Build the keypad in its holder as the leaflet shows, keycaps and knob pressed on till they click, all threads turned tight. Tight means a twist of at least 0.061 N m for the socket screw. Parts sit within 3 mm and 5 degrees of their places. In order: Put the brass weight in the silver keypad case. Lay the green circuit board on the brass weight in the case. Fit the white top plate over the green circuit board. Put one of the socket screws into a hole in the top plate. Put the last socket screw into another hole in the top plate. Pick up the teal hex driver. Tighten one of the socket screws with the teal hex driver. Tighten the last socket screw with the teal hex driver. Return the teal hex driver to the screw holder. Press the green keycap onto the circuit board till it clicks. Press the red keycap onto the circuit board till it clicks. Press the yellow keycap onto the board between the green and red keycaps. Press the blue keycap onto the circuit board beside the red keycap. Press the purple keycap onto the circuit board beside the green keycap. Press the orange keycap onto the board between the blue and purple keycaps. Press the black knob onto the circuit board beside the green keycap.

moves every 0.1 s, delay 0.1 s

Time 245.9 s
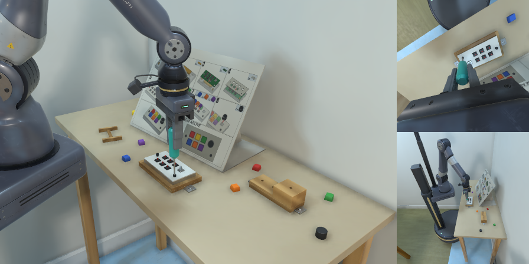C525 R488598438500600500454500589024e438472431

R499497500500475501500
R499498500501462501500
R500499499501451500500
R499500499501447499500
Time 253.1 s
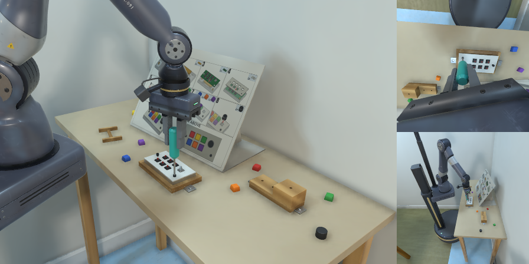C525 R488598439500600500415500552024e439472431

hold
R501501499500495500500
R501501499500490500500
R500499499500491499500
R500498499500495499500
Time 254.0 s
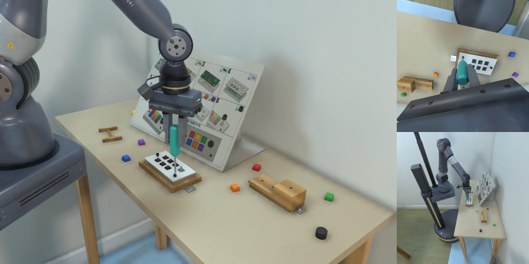C525 R488597439500600500409500541024e437471431

R498489503501477500500
R497487505501467500500
R496490506500461500500
R496494506500458500500
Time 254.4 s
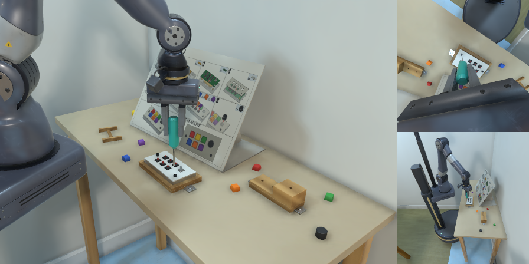C525 R487591441500600500400500503024e433470431

R495498506501456500500
R495499506501456500500
R496499506501456500500
R496499506500456500500
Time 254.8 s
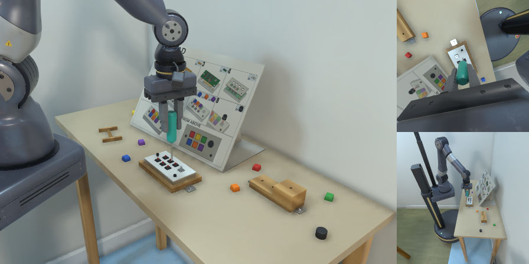C525 R486590444500600500419500441024e430469431

R496500506500456500500
R496500507501456500500
R496500507501456500500
R495500506500456500500
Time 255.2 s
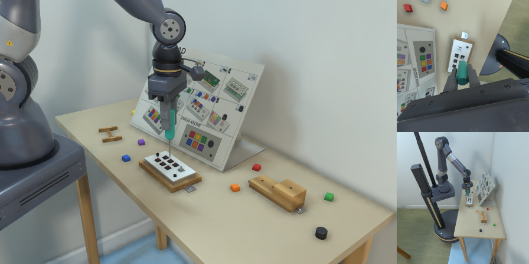C525 R484590447500600500473500404024e429468432

R495500506500456500500
R496499506500456500500
R496499506500456500500
R496500506501456500500
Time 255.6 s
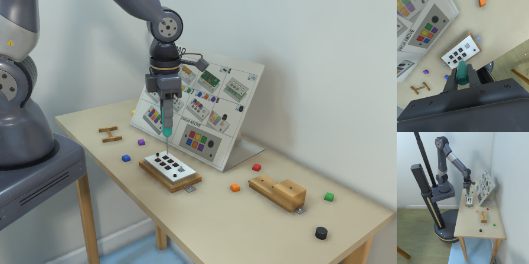C525 R483590450500600500538500408024e428468433

R496500506501455500500
R496500506500456500500
R495500506500456500500
R495499506500456500500
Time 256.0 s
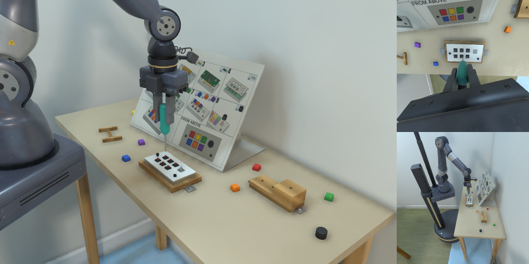C525 R481590453500600500587500451024e427468434

R496499506501455500500
R496500507501455500500
R496500506500456500500
R496500506500456500500
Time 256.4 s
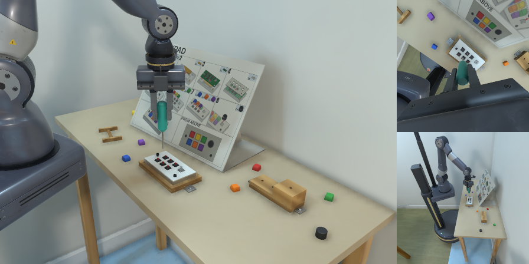C525 R479589457500600500599500516024e426468435

R496500506500456500500
R496500506501456500500
R496500506501456500500
R496501507500456500500
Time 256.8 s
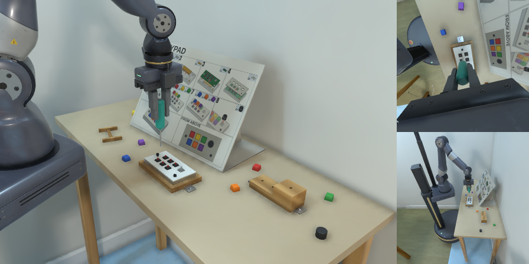C525 R478589460500600500567500574024e425468436

R495502507500456500500
R496504506501456500500
R496509505501460500500
R497513504500466500500
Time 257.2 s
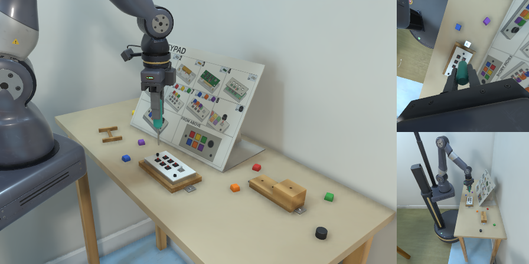C525 R476590463500600500508500600024e425468437

R498512503500477500500
R498510501500488500500
R499506500501495500500
hold
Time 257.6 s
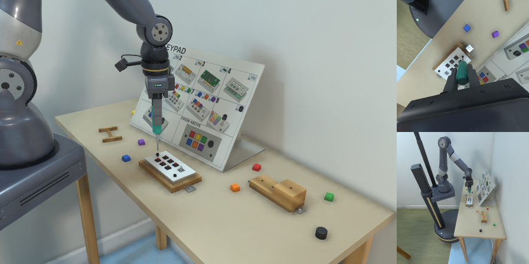C525 R475595464500600500479500598024e429469440

R499500499500500500500
hold
hold
hold
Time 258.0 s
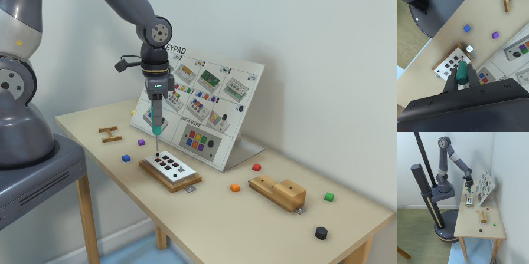C525 R475595464500600500478500598024e429469440

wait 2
R500502498
R500504498
R500504498
R499503499500501500500
R499503499500502500500
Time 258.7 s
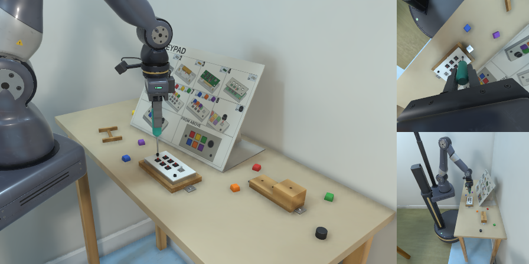C525 R475596464500600500478500598024e430470440

R499504499500504500500
R500503499500513500500
R500502499500525500500
R500503498500540500500
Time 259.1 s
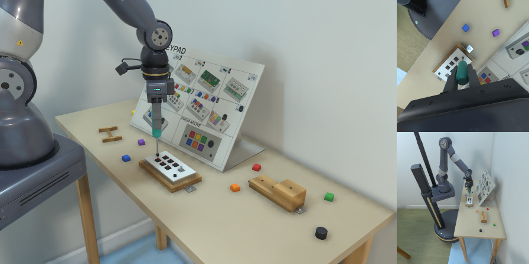C525 R475597464500600500488500599024e431470441

R500503498499552499500
R500503498499557499500
R499503498499558499500
R499501498500558500500
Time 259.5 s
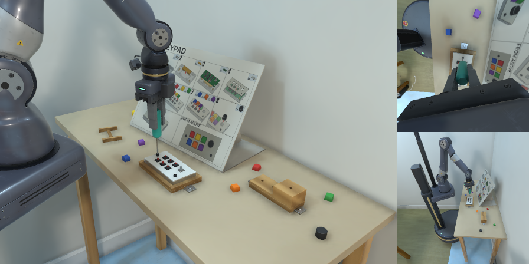C525 R475598464500600500555500583024e431470441

R500501499499558500500
R500501499499557500500
R499501499499557500500
R499501498500558499500
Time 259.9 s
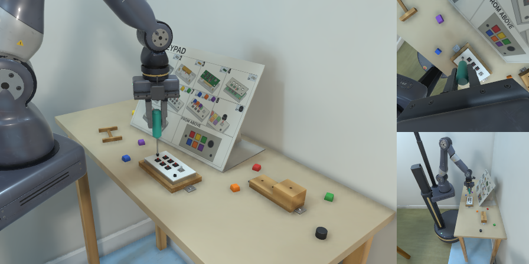C525 R475598464500600500599500512024e431470441

R499501499499558499500
R500501499499558500500
R500501499499557500500
R500501499500558499500
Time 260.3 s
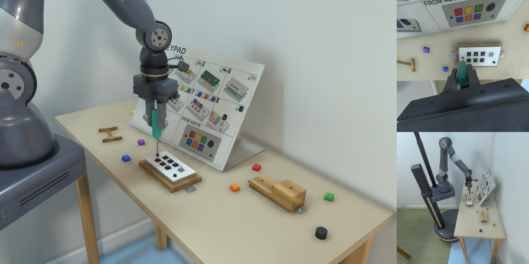C525 R475598464500600500573500432024e431470441

R499501499499557499500
R500501499499558500500
R500501499500556500500
R500501498500541499500
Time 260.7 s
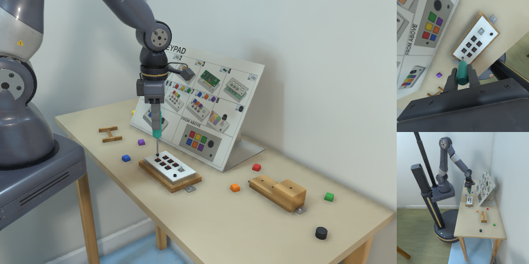C525 R475598464500600500496500400024e431470441

R500501499499527499500
R500501499499520500500
R500501499499519500500
R500501498500519500500
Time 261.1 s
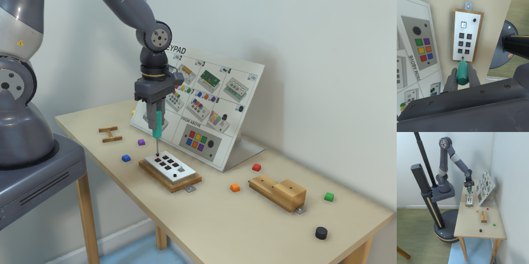C525 R475598464500600500449500414024e431470441

R500501498500521500500
R500501499499535499500
R500501499499546499500
R500501499499539500500
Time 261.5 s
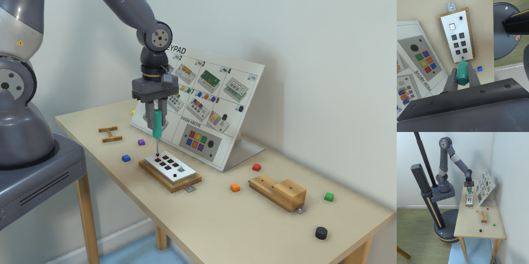C525 R475598464500600500420500440024e431470441

R500501498500527500500
R499501499499521499500
R499501499499519499500
R500501499500519500500
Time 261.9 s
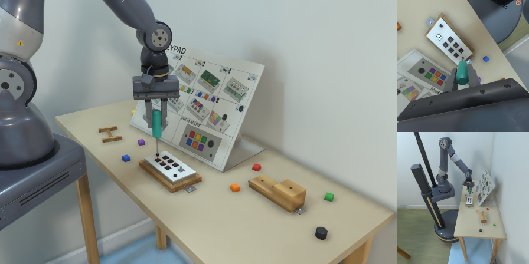C525 R475598464500600500401500483024e431470441

R500501498500522500500
R500502499500535500500
R500502499499545500500
R500502499499535500500
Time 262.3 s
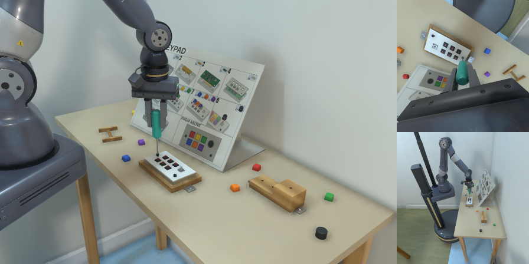C525 R475598464500600500403500522024e431470441

R500502498500520500500
R500501498500511500500
R500501499500509500500
R499502499499509499500
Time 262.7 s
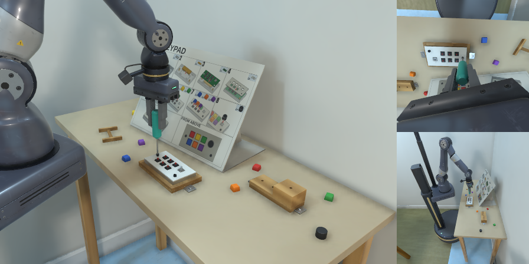C525 R475598464500600500418499557024e432470441

R499501499500508499500
R500500499500502500500
R500498499500495500500
R500497499500485500500
